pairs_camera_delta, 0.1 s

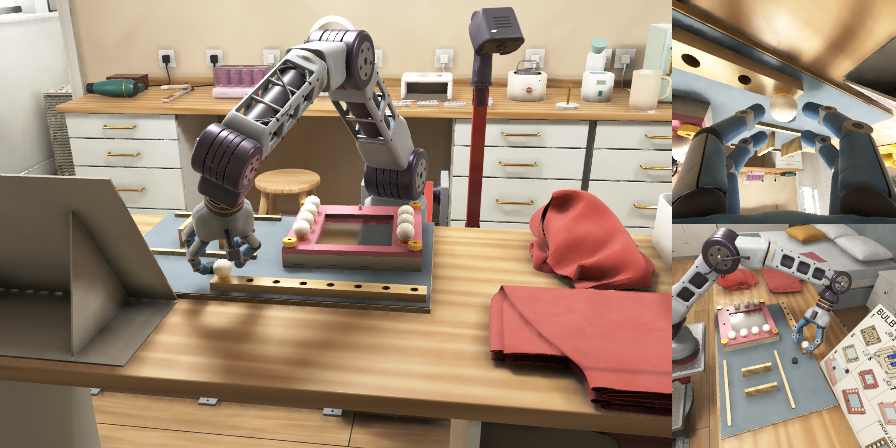R -196 53 1088, -18 58 80, -93 15 -33, 41, tips 18 -28 146, 18 28 147, -18 28 147, -18 -28 146. Base. Camera 1314, -2 -93 -37

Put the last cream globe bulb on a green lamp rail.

position x=-1 y=+1 z=+0 grip=-5 thumb thumb_x=+0 thumb_y=+4 thumb_z=+0 index index_x=+0 index_y=-5 index_z=-1 middle middle_x=+0 middle_y=-4 middle_z=+0 ring ring_x=+0 ring_y=+3 ring_z=+0 | base forward=+0 left=+0 turn_left=+0.0
